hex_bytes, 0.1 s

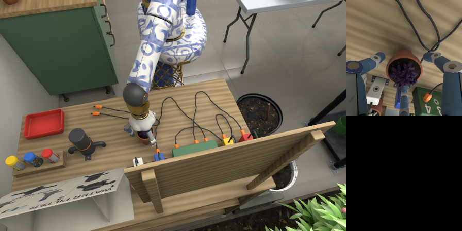R -107 759 385, 1 100 0, 100 -1 5, 87, tips 0 -52 147, 44 26 147, -45 26 147. Base. Camera 818, 0 85 52, 100 0 0

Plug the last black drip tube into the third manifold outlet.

80080177C800800800612800800800800800800800800800800800800
